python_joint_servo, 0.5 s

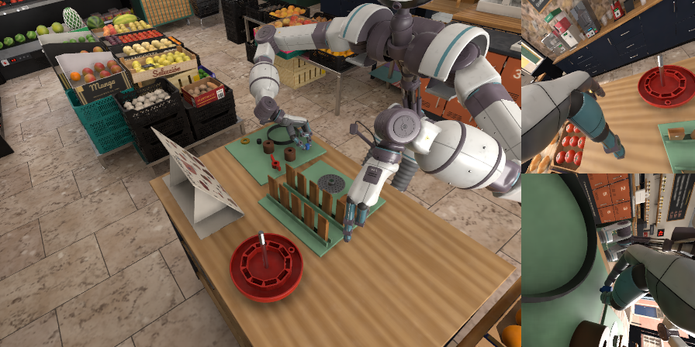R joints 87 70 -91 123 127 -73 -157, 390 -178 898, 2 71 -71, -100 3 0, 6, tips 22 38 153, 24 73 155, 9 56 79. L joints 75 61 -35 119 49 -100 59, 683 373 1135, 1 0 -100, -92 -39 -1, 85, tips 21 14 152, 22 -129 153, 8 -54 93. Torso joints 483. Base. Camera 1136 698 1806, -36 -64 -68, -82 56 -10
right.servo_j([1.518, 1.230, -1.585, 2.141, 2.218, -1.266, -2.736])
right.gripper.move(0.006)
right.move_thumb(0.022, 0.038, 0.153)
right.move_index(0.024, 0.073, 0.155)
right.move_middle(0.009, 0.056, 0.079)
left.servo_j([1.317, 1.068, -0.612, 2.079, 0.850, -1.743, 1.038])
left.gripper.move(0.085)
left.move_thumb(0.021, 0.014, 0.152)
left.move_index(0.022, -0.129, 0.153)
left.move_middle(0.008, -0.054, 0.093)
torso.move(0.483)
base.move(0.000, 0.000, 0.000)

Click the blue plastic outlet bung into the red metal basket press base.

right.servo_j([1.512, 1.229, -1.585, 2.138, 2.214, -1.264, -2.739])
right.gripper.move(0.000)
right.move_thumb(0.023, 0.046, 0.151)
right.move_index(0.025, 0.066, 0.153)
left.move_index(0.023, -0.130, 0.153)
